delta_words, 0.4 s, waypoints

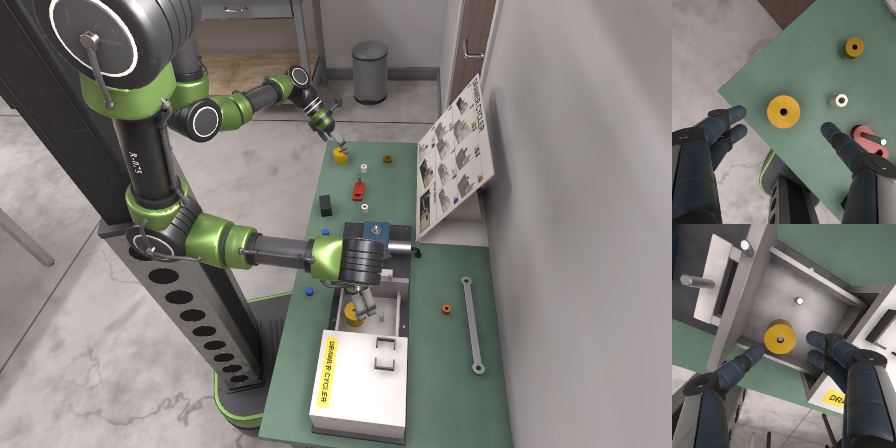R -17 792 447, 6 100 -3, 40 -6 -91, 47, tips 0 -31 145, 12 32 147, -12 33 147. L -67 823 1034, 28 94 19, 58 0 -82, 82, tips 0 50 146, 12 -49 147, -12 -49 147. Base. Camera 901, -6 76 64, 100 8 0

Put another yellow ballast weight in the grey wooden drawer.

R right 122 up 61 near 92 tipnear 6 ccw 1 tipright 18 open 2t500498500i500500500m500499500 L down 1t500500500i500500500m500500500 B500500500
